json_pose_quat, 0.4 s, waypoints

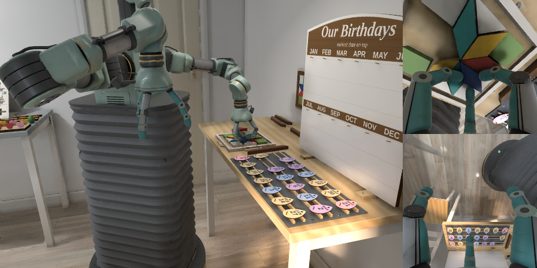R 276 -354 257, 0 0 -100, 0 100 0, 142, tips 0 -82 147, 71 41 147, -71 41 147. L 412 227 27, 6 -1 -100, 99 11 6, 32, tips 0 27 133, 20 -11 132, -20 -11 132. Base. Camera 604 -1030 468, -28 91 -31, 96 28 -4
{"right": {"position": [0.276, -0.354, 0.257], "rotation": [0.001, 0.000, -1.000, -0.001], "gripper": 0.142, "thumb": [0.000, -0.082, 0.147], "index": [0.071, 0.041, 0.147], "middle": [-0.071, 0.041, 0.147]}, "left": {"position": [0.412, 0.227, 0.027], "rotation": [0.026, 0.668, 0.744, 0.017], "gripper": 0.032, "thumb": [0.000, 0.027, 0.133], "index": [0.020, -0.011, 0.132], "middle": [-0.020, -0.011, 0.132]}, "base": [0.000, 0.000, 0.000]}

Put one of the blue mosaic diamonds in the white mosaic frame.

{"right": {"rotation": [0.001, 0.000, -1.000, 0.000]}, "left": {"position": [0.412, 0.227, 0.026], "gripper": 0.035, "thumb": [0.000, 0.029, 0.133], "index": [0.022, -0.012, 0.132], "middle": [-0.022, -0.012, 0.132]}}
